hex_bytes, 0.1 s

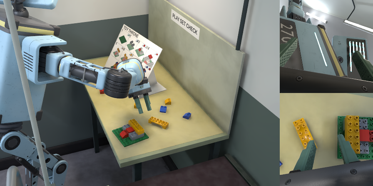R 26 897 1249, 29 81 -51, -73 -16 -66, 44. L -525 747 1593, 58 -57 -58, 12 -65 75, 110. Base. Camera 987, 0 54 84, 100 0 0

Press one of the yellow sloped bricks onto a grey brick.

7FC6E97C48517506FA996800800800800800800000800800800
